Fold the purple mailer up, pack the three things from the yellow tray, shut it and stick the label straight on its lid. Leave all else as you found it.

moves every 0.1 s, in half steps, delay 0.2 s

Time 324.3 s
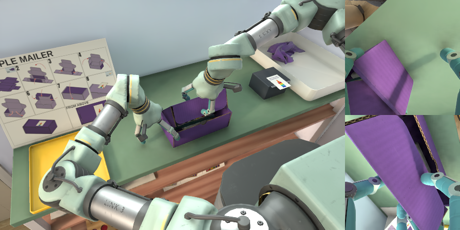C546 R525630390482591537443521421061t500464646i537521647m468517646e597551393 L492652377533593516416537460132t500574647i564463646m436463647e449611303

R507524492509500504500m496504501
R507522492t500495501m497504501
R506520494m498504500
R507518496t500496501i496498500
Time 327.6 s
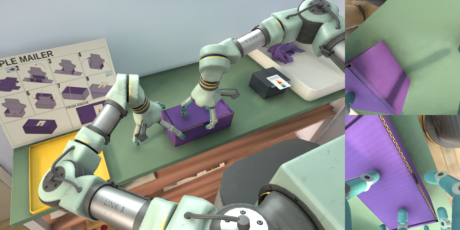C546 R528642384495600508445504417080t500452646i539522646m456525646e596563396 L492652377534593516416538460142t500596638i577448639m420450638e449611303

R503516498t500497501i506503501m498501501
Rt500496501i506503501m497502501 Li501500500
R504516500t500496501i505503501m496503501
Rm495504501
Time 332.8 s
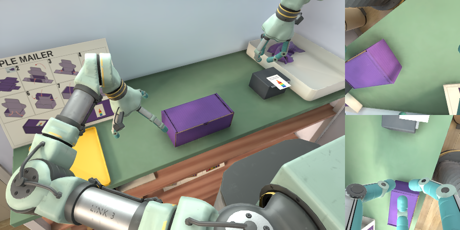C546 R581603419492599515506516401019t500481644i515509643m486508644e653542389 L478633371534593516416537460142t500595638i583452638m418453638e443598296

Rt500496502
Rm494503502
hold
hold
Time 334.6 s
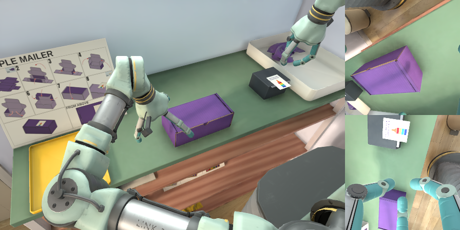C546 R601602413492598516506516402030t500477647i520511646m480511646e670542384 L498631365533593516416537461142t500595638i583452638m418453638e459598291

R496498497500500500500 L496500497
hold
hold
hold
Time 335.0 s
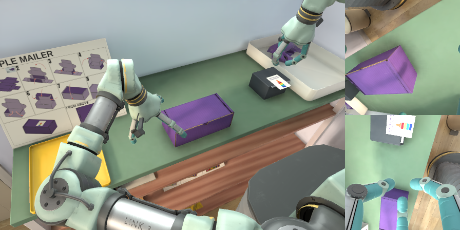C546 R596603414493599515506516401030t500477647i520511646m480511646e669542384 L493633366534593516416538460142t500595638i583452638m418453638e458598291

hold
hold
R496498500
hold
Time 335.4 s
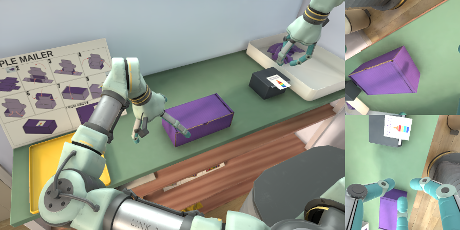C546 R598603413492598516506516401030t500477647i520511646m480511646e670542384 L495632366534593516416537461142t500595638i583452638m418453638e459598291

hold
hold
Lt500498502i498501502m501501502
Lt500494504i494503504m505503504
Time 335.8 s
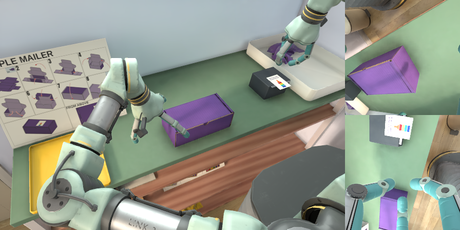C546 R597603413493599515506516401030t500477647i520511646m480511646e669542384 L494633366534593516416537461142t500595638i583452638m418453638e459598290

Lt500490507i491505507m509505507
Lt500489507i490506507m510505507
Lm507504505
hold
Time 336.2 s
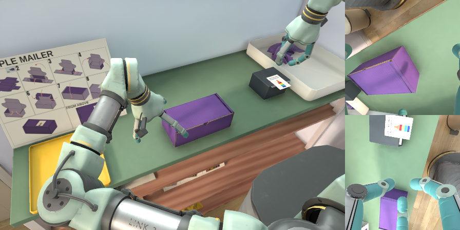C546 R597603414493599515506516401030t500477647i520511646m480511646e669542384 L494633366534593516416537460142t500586645i575457644m425457644e459598291

hold
hold
hold
R500500500
R500506504502496503500
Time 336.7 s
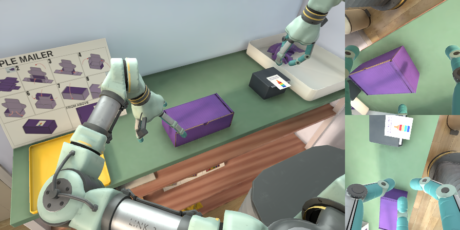C546 R597603413492599515506516401030t500477647i520511646m480511646e669542384 L494633366534593516416537461142t500582647i571459646m429459647e459598291

R500512512506492506500
R500520521508486510500
R499528530511480512500
R498534538513476516500
R497540545517470518500
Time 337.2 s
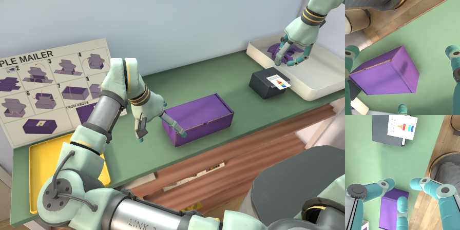C546 R596605416488598518511519402030t500477647i520511646m480511646e672545385 L494633366534593516416537461142t500582647i571459646m429459647e459598291

R497544548521466521500e536552507
R499548551526464522500e541556505
R501550552530462525500e548562501
R505552550535460526500
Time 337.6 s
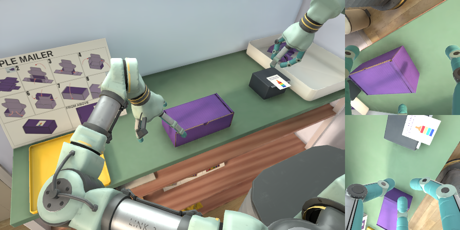C546 R595611423477595523523528407030t500477647i520511646m480511646e676552386 L494633366534593516416537461142t500582647i571459646m429459647e459598291

R508550548540456526500
R513546543544456526500
R520540539550458525500
R527536533555458525500
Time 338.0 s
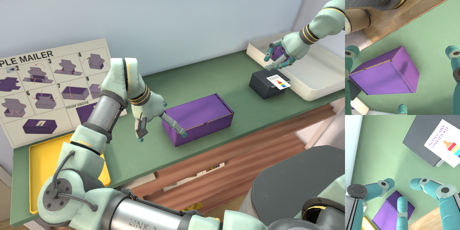C546 R595621433455583533539551424030t500477647i520511646m480511646e687566385 L494633366534593516416537461142t500582647i571459646m429459647e459598291

R534528529560460522500
R543520524565462519500
R551514518568466515500
R559510508570468511500
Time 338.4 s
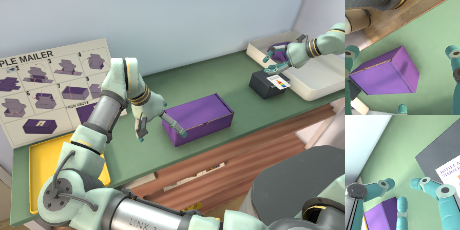C546 R599626439436564543546576454030t500477647i520511646m480511646e699578379 L495633366534593516416537461142t500582647i571459646m429459647e459598291

R564504501572470506500
R569502492573470503500
R571498484572472499500
R572498474571474495500
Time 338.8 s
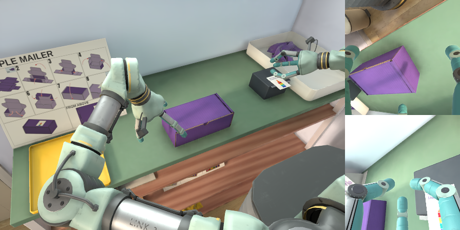C546 R609628442424541551546589497030t500477647i520511646m480511646e709585370 L495633366534593516416537461142t500582647i571459646m429459647e459598291

R570496466567476493500
R566498459561478491500
R561498453557480491500
R555498451551480490500
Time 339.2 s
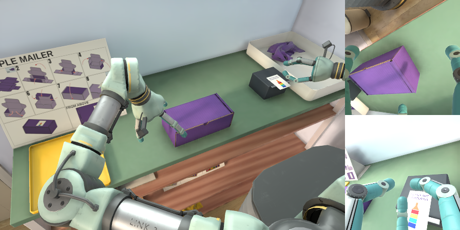C546 R619627439418524552546582534030t500477647i520511646m480511646e716588362 L495633366534593516416537461142t500582647i571459646m429459647e459598291

R547498453545482491500
R539498455538484490500
R531498460532486491500
R525498468526488493500
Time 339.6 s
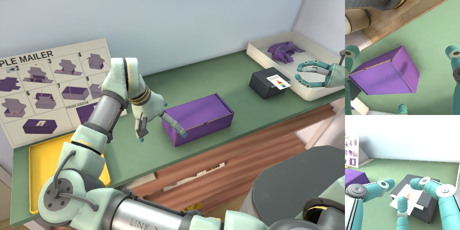C546 R630627430413512547544562565030t500477647i520511646m480511646e722588353 L495632366534593516416537461142t500582647i571459646m429459647e459598291

R516496475518492495500
R510498485510494497500
R504496491504498500500
hold
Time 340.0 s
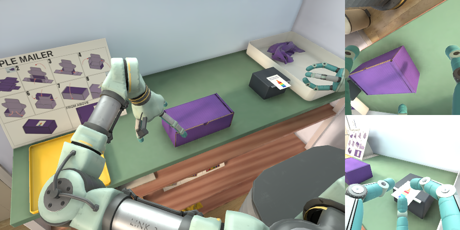C546 R633627425411509544542551575030t500477647i520511646m480511646e723588350 L495632366534593516416537461142t500582647i571459646m429459647e459598291

hold
hold
hold
hold
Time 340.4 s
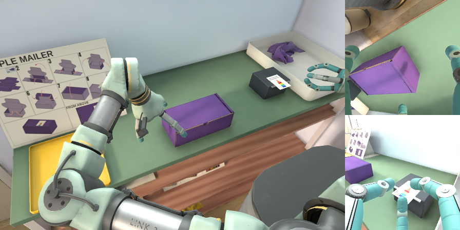C546 R634627425410509543541550576030t500477647i520511646m480511646e724588349 L495632366534593516416537461142t500582647i571459646m429459647e459598291

hold
R496496497
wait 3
R493508495500504500500t500501500i499500500m501500500 L502496503498498501500t500498500i497501500m503501500
R485520494500508500500t500503499i496498499m504498499 L503496510497494502500t500489500i490506500m510506500
R475536491500512500500t500501500i500499500m500500501 L508494518493490504500t500489500i489506500m510506500
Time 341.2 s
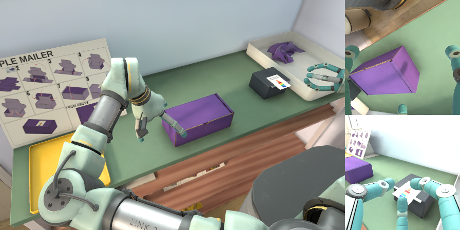C546 R634627425410508543542550576030t500477647i520511646m480511646e724588349 L495632366534593516416537460142t500581647i570460647m430459647e459598291

R468546492500516500500m500500501 L511492524490486506500t500490499i490506500m509505499
R465552490502520499500m499500500 L514492529490486506500t500493499i496502500m503501499
R465556490502522499500 L512492530490486508500t500494500i496502500m503502500
R463556491502522499500 L512492530490486508500t500495500i496502500m504503500
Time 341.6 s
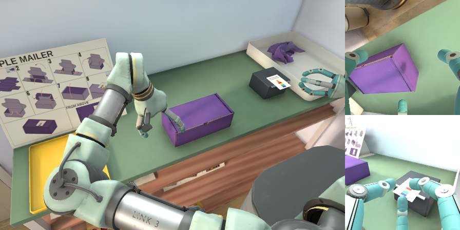C546 R629634424414508551547550572027t500478647i519510646m481511647e722590353 L496632370530594513418533453119t500568647i558466647m441466647e461596297

R464552497499522498500i500501500 L511490528489484509500t500494500i496502500
R465540515499518498500 L511490528488484507500t500499500i496503500m504502500
R467524532 L512492530488484507500t500499500i496503500m504502500
R473510542 L514492529490486506500t500499500i496503500m504502500
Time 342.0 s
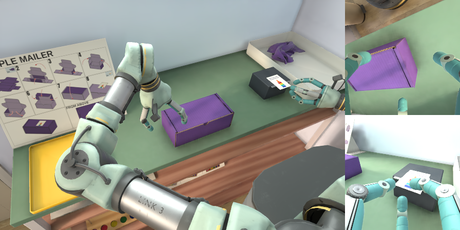C546 R623643424421509561556550566028t500478647i519511646m481511646e717594360 L498631375525596510421526444109t500561647i554469647m445469647e464594304

R478502539t500504500i497498500m503499500 L512492530490486506500t500494500i496502500m504502500
Rt500510500i491494500m509495500 L511490528490486508500t500497500i496502500m504502500
R494496510t500503499i496498499m504498499 L511490528490484508500t500494500i496502500m504502500
Rt500502500i498499500m502499500 L512492530490484508500t500498500i496502500m504503500
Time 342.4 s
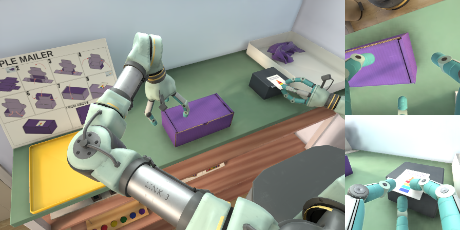C546 R619645431422509562557550565020t500483647i516509647m484509647e713596365 L500630380521598505425519436099t500558647i549472647m450471647e468590312

Rt500505500i496498500m504498500 L512492530490484506500t500494500i496502500m504503500
Rt500504501i497498501m503498501 L512494530490486506500t500498500i496502500m504503500
Rt500505500i496498500m504498500 L512492530490486506500t500494500i496503500m505502500
Rt500505500i495497500m504497500 L511492528488486507500t500493500i496503500m505502500
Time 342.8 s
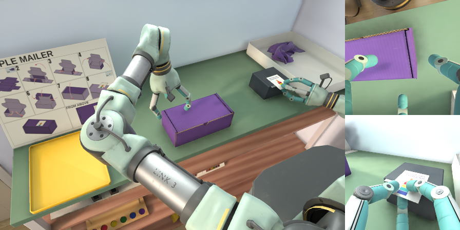C546 R619645431422509562557550565010t500488647i512507647m488507647e713596365 L502629386517599501431512429089t500553647i545474647m454474647e473587319

Rt500505500m505497500 L511492528488484507500i496503500m505502500
Rt500505500i495497500 L511492528488484507500t500495500i496502500m504503500
Rt500502499m502499499 L511492528490484508500t500495500i495502500m504503500
Rt500505497i494497496m507496496 L509492525492488507500t500495500i495502500m504503500
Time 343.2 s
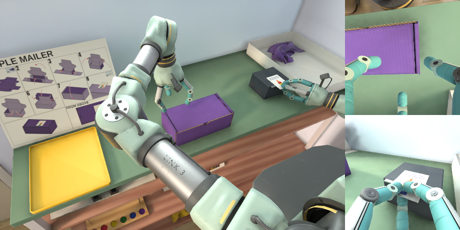C546 R619645431422509562557550565002t500492648i508505647m491505648e713596365 L504628391514599495437504422076t500546647i540477647m460477647e480583326

Rt500509494i490494492m512493492 L506494519494490506500t500495500i496502500m504502500
Rt500508495i490495493m511494493 Lt500495500i496503500m504502500
Rt500508496i490495494 L502496503t500495500i496503500m504502500
Lt500494500i496503500m504502500
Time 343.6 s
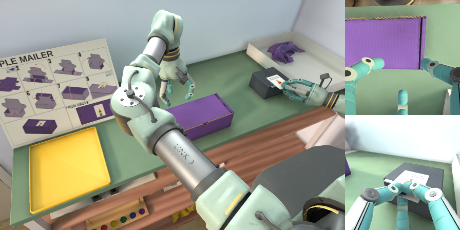C546 R619645431422509562557550565000t500493646i506504646m492505647e713596365 L505627395511599491442499418065t500540647i535480647m464479647e485580331

Lt500494500i495502500m504503500
Rm510494494 Lt500494500i495502500m504503500
Lt500494500i495502500m505503500
Lt500494500i496503500m505502500
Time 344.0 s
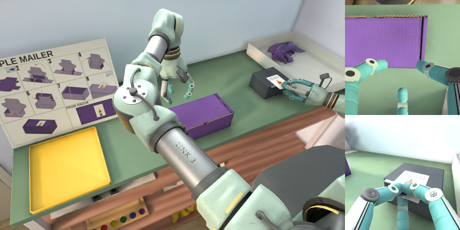C546 R619645431422509562557550565000t500493646i506504646m492505646e713596365 L505627395511599491442499418052t500532647i530483647m469482647e486580331

Lt500494500i496503500m505502500
L499498494t500494500i496503500m505502500
Lt500494500i495503500m504503500
Lt500494500i495503500m504503500
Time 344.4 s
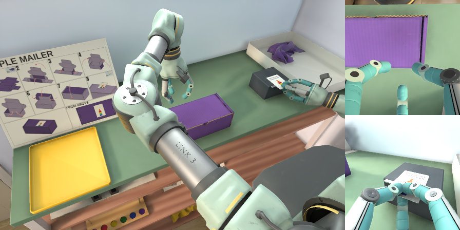C546 R619645431422509562557550565000t500493646i506504646m492505646e713596365 L505627395511599491442499418039t500525647i525486647m475485647e486580331

Rt500509495i489493493m512493493 Lt500494500i495503500m504503500
Rt500508496i491494494m510494494 Lt500494500i495503500m505502500
Ri490494494m511494494 Lt500494500i495503500m505502500
Rt500509495i489493493m512493493 Lt500494500i495503500m505503500
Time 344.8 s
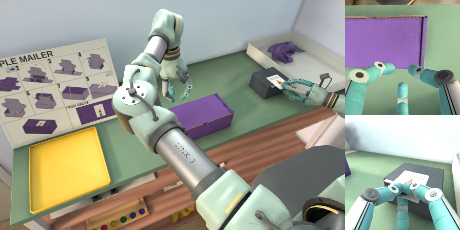C546 R619645431422509562557550565000t500493646i506504646m492505646e713596365 L505627395511599491442499418025t500517647i519489647m480488647e485580331

Rt500511494i487493492m514492491 Lt500494500i495503500m504503500
R500496496t500508496i491495495m510494494 Lt500494500i495503500m505503500
R503496489t500509496i490494494m511493493 L501498497t500494500i495503500m505503500
R506496483t500508496i491495494m510494494 L503498498t500495500i495503500m505503500
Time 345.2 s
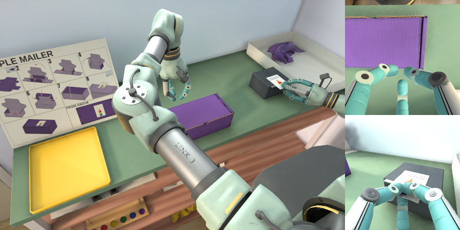C546 R619645431422509562557550565000t500493646i506504646m493505647e713596365 L505627395511599491442499418012t500509647i513493647m485491647e485580331

R511494474t500509495i489494493m511493493 L506500499i495503500m505503500
R515494464t500510495i488493493m513492492 L506500499i495503500m505503500
R514492463t500507496i491494495m510494494 L509500500i494503499m505503499
R512486456499500498500 L507500501m506503499
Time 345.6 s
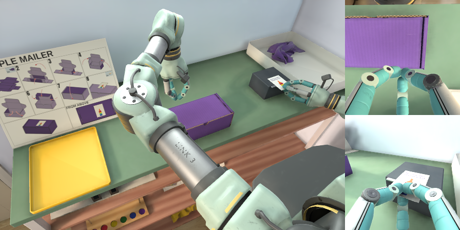C546 R620645429422509562558550565000t500494646i506504646m493505647e714596364 L506628395511599491442499418002t500505647i509495648m490494647e486581331

R513466440494498497500 L507500501t500496498i495503497m504502498
R507446430488500495500 L505500502t500494497i493504496m505503497
R484428434485500494500 L507498501t500495497
R458424448485500494500 L506498499t500495497m505503497
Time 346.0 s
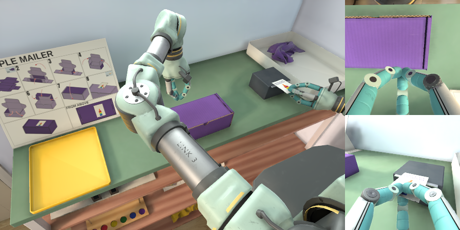C546 R623641420422512562558551563000t500493646i506504646m493505647e719592356 L507628396511599491442499418000t500506648i507496648m492495647e487581332

R430434464485498494500 L507500501
R415450474487498493500 L505502502
R402464479484498493500 L505502502
R392472482484498493500 L507500501
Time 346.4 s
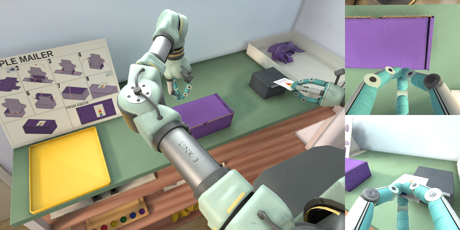C546 R616631413423519561560554559000t500493646i506504646m493505647e721590354 L508628396511599491442499418000t500506647i507496648m493495647e487581333

R384478480483498491500 L507498501i494503496
R379482476483500491500e400494613 L509498500t500496497
R379488471483500489500e384490612 L507500501
R380492468481500490500e374486607 L507500501t500496498m504502497
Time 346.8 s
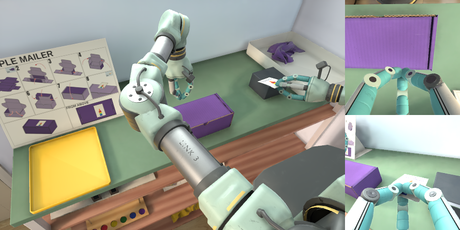C546 R598627410423527558561556555000t500493646i506504646m493505647e712591366 L509629397511599491442499418000t500506647i507495647m493495647e488581334

R379496464482500492500e366490597 L507500501
R379496464482500492500 L509498500t500496498i495503497
R379496464483500491500 L509498500
R379496464483500491500 L509500500
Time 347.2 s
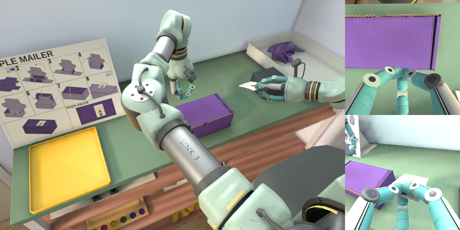C546 R576626405425538554565559549000t500493646i506504646m493505647e687589387 L511629398511599491442499418000t500506647i507495647m492495646e489581334

R379498464484500493500 L507500501
R379498464484500493500 L507500501t500497498
R378496465484500493500 L507500501i495502497
R379496464482500492500 L509500500
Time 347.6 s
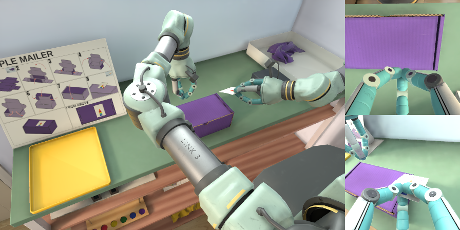C546 R558627400427546550567560544000t500493646i506504646m493505647e668587395 L512629398511599491442499418000t500506647i507495647m493495646e490582335

R388496466484500493500 L509500500m504502498
R406496470485500494500
R430496477491500496500 L506498499
hold
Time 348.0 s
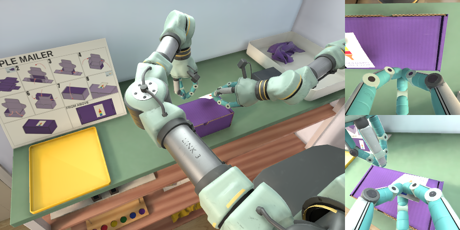C546 R538627395429553546570561538000t500493646i506504646m493505647e644583399 L513630399511599491442499418000t500506646i507495647m493495646e491582336

R484498493
hold
hold
Lt500497498
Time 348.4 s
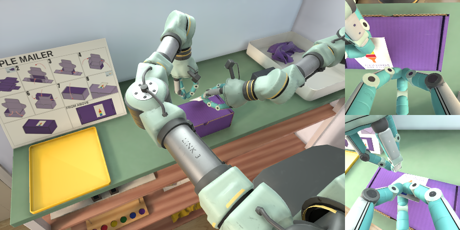C546 R531627392430556544571561536000t500493646i506504646m493505647e634581398 L514630399511599491442499418000t500506646i507495647m493495646e491582336

hold
hold
R503498498 L501498497
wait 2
Li496502498
hold
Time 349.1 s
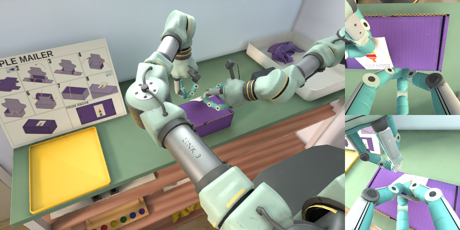C546 R532627392430556544571561536000t500493646i506504646m493505647e634581398 L514630399511599491442499418000t500506646i507495647m493495646e491582336

Lt500497499
hold
R502498499
R502506499 L506498499
R502518499 L510500501t500498498
R501526497 L516502505
R501530497 L520504507
R502526495 L524506507i496501498
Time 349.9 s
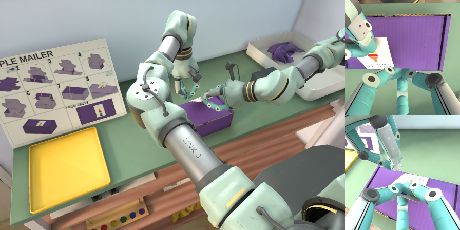C546 R532629393430556544571561536000t500493646i506504646m493505647e634583399 L515630400511599491442499418000t500506646i507495647m493495646e492582337

R502520492 L524506507
R505518488 L524506507t500497499
R506518483 L524506507
R507520484 L523510505
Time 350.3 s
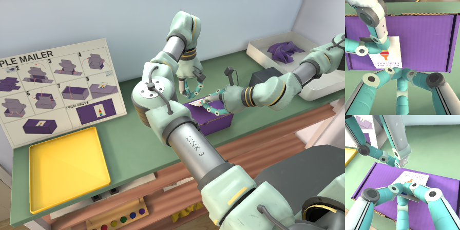C546 R532633392430556544571561536000t500493646i506504646m493505647e634586398 L518631401511599491442499418000t500506646i507495647m493495646e494583338

R506516485 L523516504
R504510491 L523520501
L523522501
L520524498
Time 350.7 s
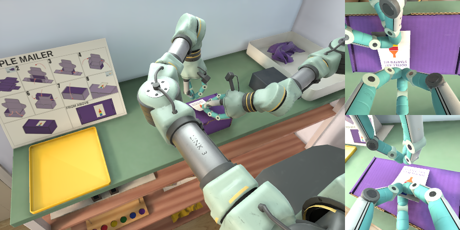C546 R533637390430556544571561536000t500493646i506504646m493505647e634589398 L522634403511599491442499418000t500506646i507495647m493495646e497584340

L515526498
L510528497
R501498497 L507530496
L504526495
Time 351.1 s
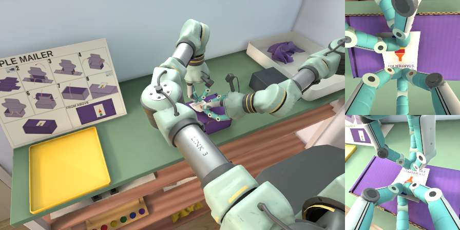C546 R533637390430556544571561536000t500493646i506504646m493505647e633590398 L525638403511599491442499418000t500506646i507495647m493495646e498587341

L502520495i495502498
L500516496t500493497i491505495m508505496
Rt500508496i490494494m511493494 Lt500489494i486508491m513507493
Rt500509495i489493492m512492492 Lt500489494i485509490m513508492
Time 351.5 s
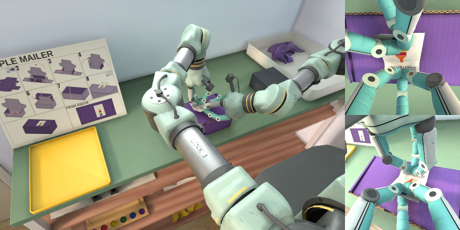C546 R533637390430556544571561536000t500493646i506504646m493505647e633590398 L526641403511599492442499418000t500506646i507495647m493496645e499590340

Rt500510494i487493491m513491491 L501514497t500489495i485509491
Rt500511494i487492491m514491491
Lt500488495
Rt500506497i493496496m508495495
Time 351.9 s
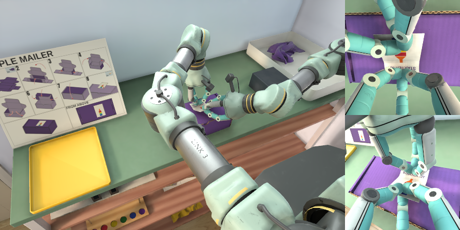C546 R533637390430556544571561536000t500494646i506504646m493505647e633590398 L526641403511599492443499418000t500505646i506496646m494496645e499590340

Rt500501500i499500500m501499500 Li485510490
Rt500498500i501501500m499501500
Rt500497500i502501500m498501500
Rt500496499i503501499m497501499
